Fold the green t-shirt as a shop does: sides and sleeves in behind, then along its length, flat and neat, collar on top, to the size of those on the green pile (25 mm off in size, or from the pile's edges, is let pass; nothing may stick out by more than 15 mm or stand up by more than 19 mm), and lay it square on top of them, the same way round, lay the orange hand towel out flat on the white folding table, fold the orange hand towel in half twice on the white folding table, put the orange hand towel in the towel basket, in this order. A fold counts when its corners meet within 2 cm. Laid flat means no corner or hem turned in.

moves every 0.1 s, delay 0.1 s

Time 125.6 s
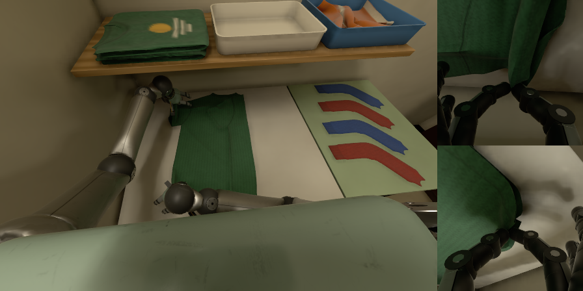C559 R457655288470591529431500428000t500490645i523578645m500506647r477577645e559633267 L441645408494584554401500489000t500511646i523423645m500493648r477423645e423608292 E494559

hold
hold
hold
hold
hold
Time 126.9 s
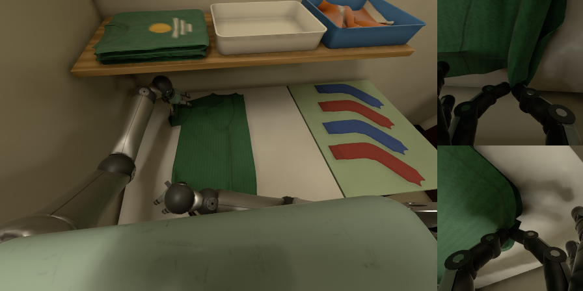C559 R457655288470591529431500428000t500490645i523578645m500506647r477577645e559633267 L441645408494584554401500489000t500511646i523423645m500493648r477423645e423608292 E494559

hold
hold
hold
hold
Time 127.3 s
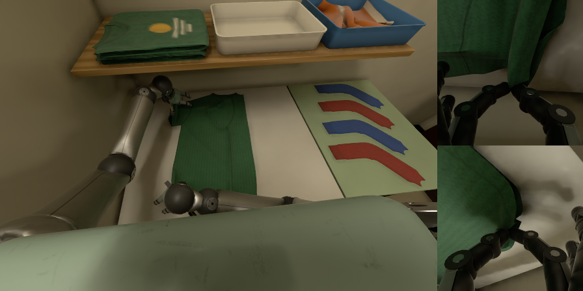C559 R457655288470591529431500428000t500490645i523578645m500506647r477577645e559633267 L441645408494584554401500489000t500511646i523423645m500493648r477423645e423608292 E494559

hold
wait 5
R502498499500502500500 L507493499502500500500
R504498499499505501500 L513487499504500500500
R505497499499506501500 L517485499504500500500
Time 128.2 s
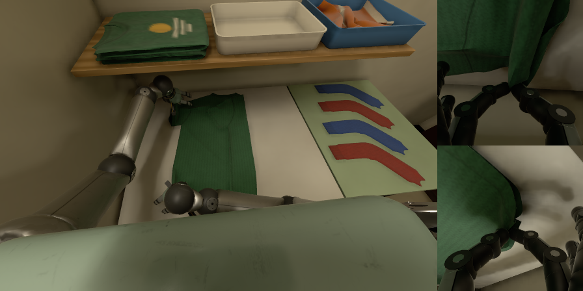C559 R457654288470591530430500429000t500490645i523578645m500506647r477577645e559632267 L443644408494583556401500489000t500511646i523423645m500493648r477423645e423608292 E494559

R505497499499506501500 L518485499504500500500
R504497499499506501500 L520485500505500501500
R504497499499506501500 L521486500506500501500
R504497499499506501500 L523487500505500500500
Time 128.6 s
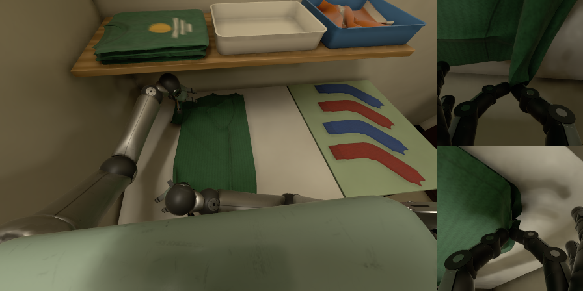C559 R459654288471591531423497436000t500490645i523578645m500506647r477577645e560632269 L450638408493579561401500489000t500511646i523423645m500493648r477423645e424609291 E494559

R505497499499507501500 L525490500504500500500
R505497499499507501500 L526491500503500500500
R505497499499507501500 L525492500502500500500
R504497498499506501500 L524493501502500501500
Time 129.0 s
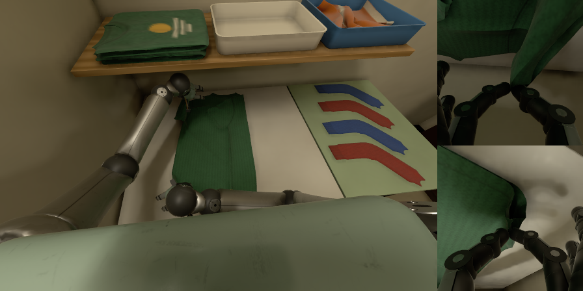C559 R461653288473591532417495444000t500490645i523578645m500506647r477577645e561631272 L461633409493575565401501489000t500511646i523423645m500493648r477423645e425608293 E494559

R504497498499506501500 L523495501502500501500
R504497499499506500500 L522497500502500500500
R503497499499505500500 L519497500502500500500
L511498500
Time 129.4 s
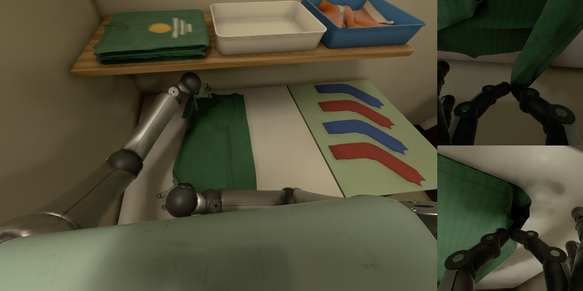C559 R463651288475591533412493453000t500490645i523578645m500506647r477577645e560630274 L471632410492573568401500489000t500511646i523423645m500493648r477423645e429605296 E494559

R501499499
hold
hold
hold
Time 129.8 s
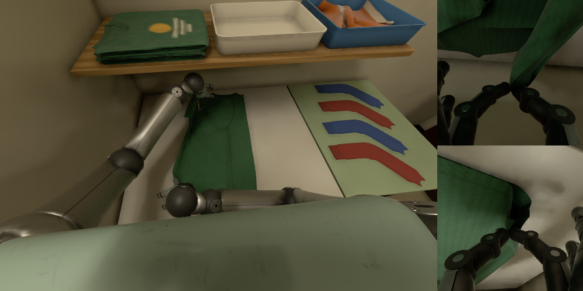C559 R463651288476591533412493453000t500490645i523578645m500506647r477577645e561630274 L472632410492573568401500489000t500511646i523423645m500493648r477423645e429605296 E494559

B500497500
B500486500
B500472500
R504499500500500501500 B500463501
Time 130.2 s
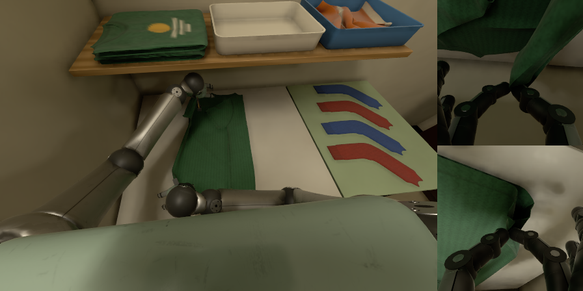C559 R464651288476591533412494453000t500490645i523578645m500506647r477577645e563630274 L473632410493573568401501489000t500511646i523423645m500493648r477423645e432605296 E494559

L507498500 B500466500
B500478500
hold
R493500498
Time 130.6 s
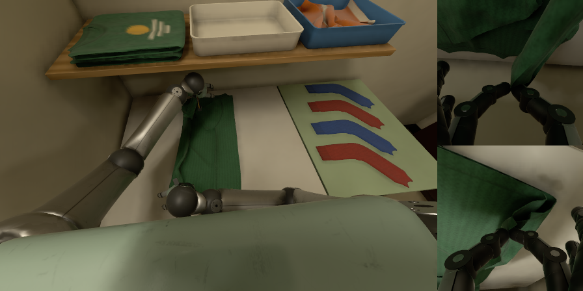C559 R461651288474591533412492453000t500490645i523578645m500506647r477577645e557630274 L471632410492573568401499489000t500511646i523423645m500493648r477423645e426605296 E494559

hold
hold
hold
hold
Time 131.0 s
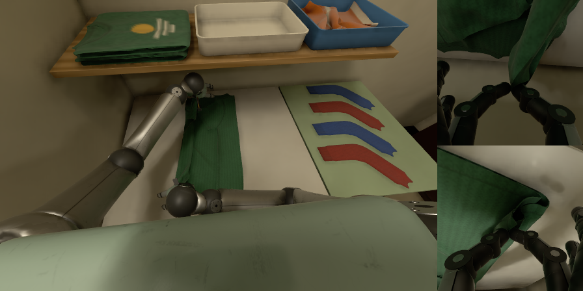C559 R463651288475591533412493453000t500490645i523578645m500506647r477577645e561630274 L472632410493573568401500489000t500511646i523423645m500493648r477423645e429605296 E494559

hold
hold
hold
hold
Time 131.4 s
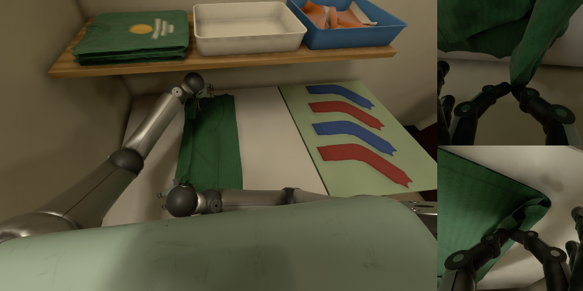C559 R463651288475591533412493453000t500490645i523578645m500506647r477577645e561630274 L472632410493573568401500489000t500511646i523423645m500493648r477423645e429605296 E494559

hold
hold
hold
hold
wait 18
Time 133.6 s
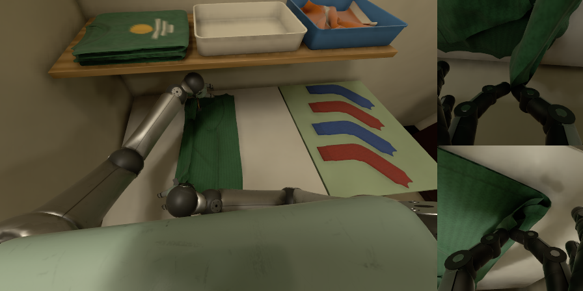C559 R463651288475591533412493453000t500490645i523578645m500506647r477577645e561630274 L472632410493573568401500489000t500510646i523423645m500493648r477423645e429605296 E494559

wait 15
R502500499500501501500 L506502499
R504501498499502501500 L511504499499500500500
R505501498499503501500 L514506499498500500500
R505501498499503501500 L514507499498500500500
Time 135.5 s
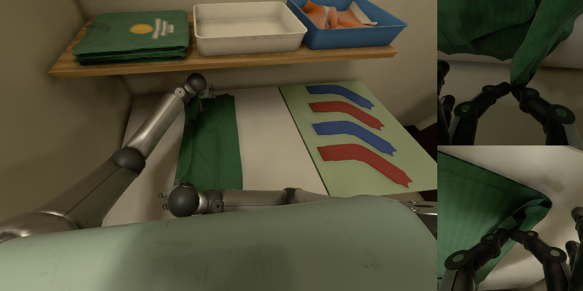C559 R464652288475591532411491455000t500490645i523578645m500506647r477577645e562630274 L476634410493574567401500489000t500510646i523423645m500493648r477423645e432604297 E494559

R505502498499503501500 L514508499498500500500
R506502498499504502500 L515508498498500500500
R506501498499504502500 L515510498498500500500
R506501498499504502500 L516511499498500499500
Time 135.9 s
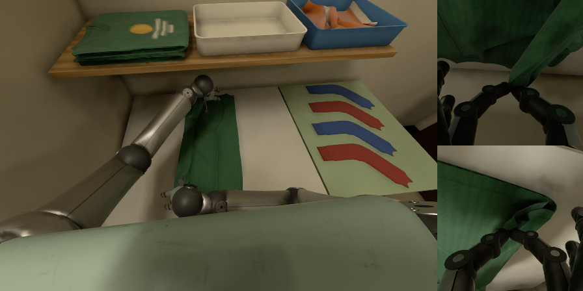C559 R466653287475591532409489460000t500490645i523578645m500506647r477577645e564630274 L482637410493576565401500489000t500510646i523423645m500493648r477423645e435604298 E494559

R506502498499504502500 L515512499497500499500
R506502498499504501500 L515512498497500500500
R506502498499504501500 L514512498497500500500
R505502498499504502500 L512511499497500499500
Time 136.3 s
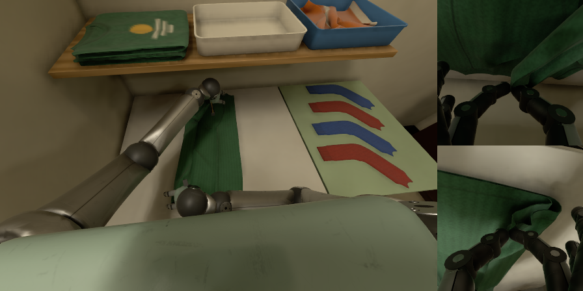C559 R469654287475591532407486466000t500490645i523578645m500506647r477577645e568629274 L489644409493579561401500489000t500510646i523423645m500493648r477423645e442602300 E494559

R505502498499503502500 L511511499497500499500
R505501498499503501500 L510511499497501500500
R505501498499503501500 L509511498497501500500
R504501498499503501500 L507510498497500499500
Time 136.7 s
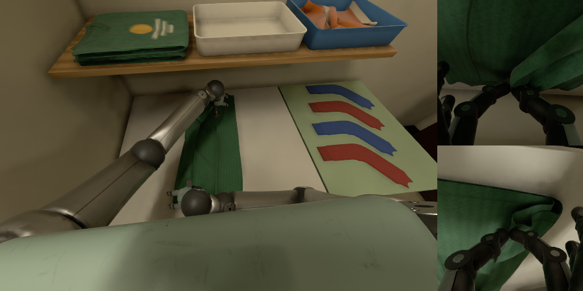C559 R471655286474591532406483471000t500490645i523578645m500506647r477577645e571629274 L493649409494582557401500490000t500510646i523423645m500493648r477423645e448600301 E494559

R502501498 L504505498
L501501499500500500500
L500499499
hold
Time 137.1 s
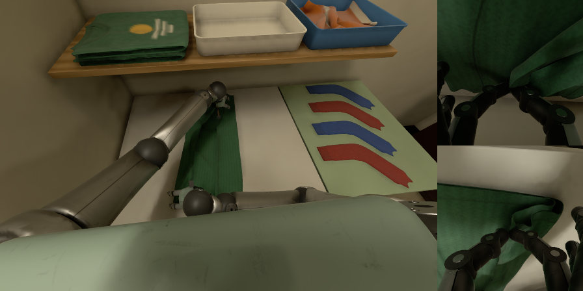C559 R472655286474591532405483472000t500490645i523578645m500506647r477577645e572629274 L494651409494583556401500489000t500510646i523423645m500493648r477423645e449599301 E494559

hold
hold
R499499499
hold
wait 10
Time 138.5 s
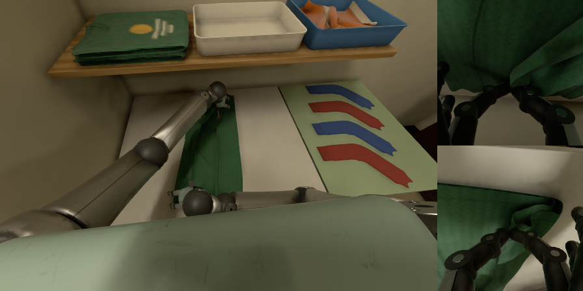C559 R471655286474591532405483472000t500490645i523578645m500506647r477577645e571629274 L494651409494583556401500489000t500510646i523423645m500493648r477423645e449599301 E494559

hold
hold
hold
hold
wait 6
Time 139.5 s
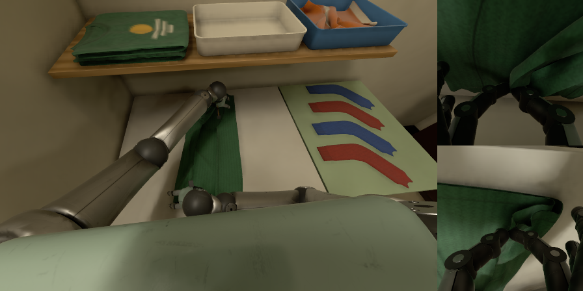C559 R471655286474591532405483472000t500490645i523578645m500506647r477577645e571629274 L494651409494583556401500489000t500510646i523423645m500493648r477423645e449599301 E494559

hold
hold
hold
hold
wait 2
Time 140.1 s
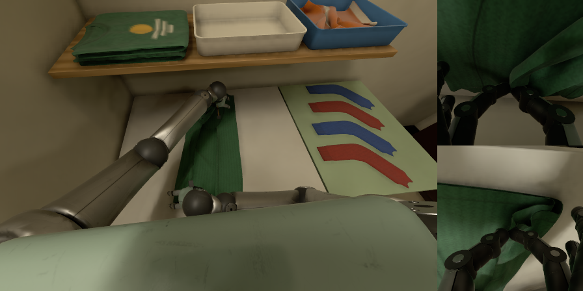C559 R471655286474591532405483472000t500490645i523578645m500506647r477577645e571629274 L494651409494583556401500489000t500510646i523423645m500493648r477423645e449599301 E494559

hold
hold
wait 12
R502501498500501501500 L500500499
R505501498499502502500 L500501499
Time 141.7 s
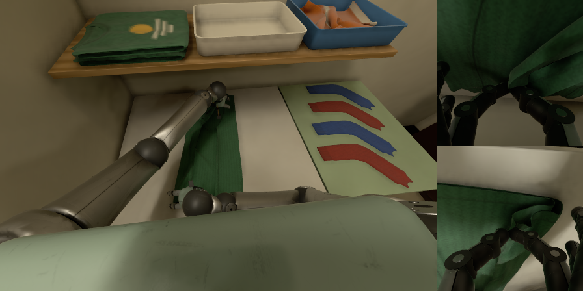C559 R471655286474591532405483473000t500490645i523578645m500506647r477577645e572629274 L495651409494583556401500489000t500510646i523423645m500493648r477423645e449599301 E494559

R507502499499503502500 L501502499499500500500
R508502499500503502500 L502503499
R508502498500503503500 L501503499
R508502498499503503500 L501503499
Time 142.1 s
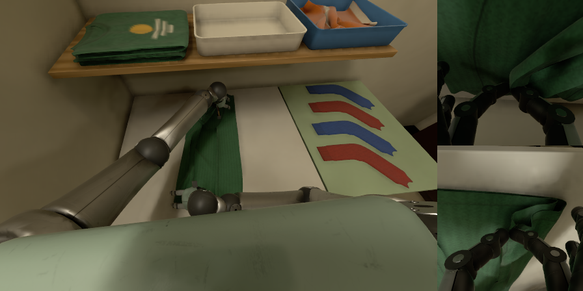C559 R474656286473591532405480476000t500490645i523578645m500506647r477577645e575628274 L495652409494583555401500489000t500510646i523423645m500493648r477423645e450598301 E494559

R507502498499503502500 L501503499499499500500
R506502499500503502500 L501502499
R503501499
hold
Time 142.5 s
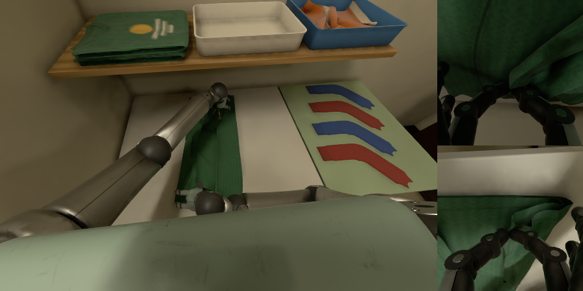C559 R477657286470590532405475481000t500490645i523578645m500506647r477577645e581626276 L496654410494584554401500488000t500510646i523423645m500493648r477423645e452598302 E494559

L499499499
hold
hold
hold
hold
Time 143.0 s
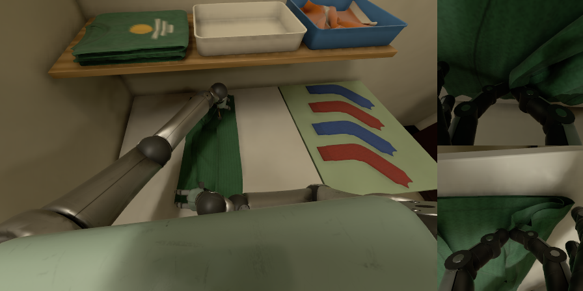C559 R477657286470590532405475481000t500490645i523578645m500506647r477577645e581626275 L495654410494584554401500488000t500510646i523423645m500493648r477423645e452598302 E494559

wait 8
Rt500515493i500502499m500478488r500503499 Lt500485493i500497499m500524487r500497499
Rt500502497i500512494m500494495r500511495 Lt500498497i500489494m500507494r500488494
Rt500488499i500520488m500513499r500520488 Lt500513499i500482490m500488498r500484491
Rt500483500i500517490m500520500r500518488 Lt500518500i500484490m500481499r500483489
Rt500482500i500511492m500522501r500515489 Lt500520500i500487491m500478500r500485490
Rt500489500i500507494m500513501r500509493 Lt500512500i500490492m500487501r500490492
